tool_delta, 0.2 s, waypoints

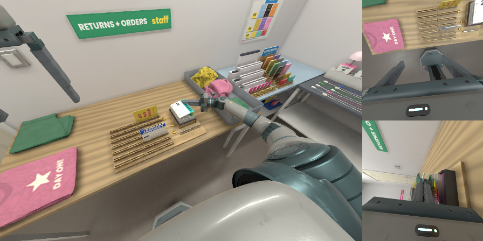R 19 548 652, -97 15 20, 15 99 2, 2. L -325 184 210, 0 100 0, 89 0 46, 128. Base. Camera 1463, 0 75 66, 100 0 0

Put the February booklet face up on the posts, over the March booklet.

R500503501500500500498 L500500500500500500500 B500500500
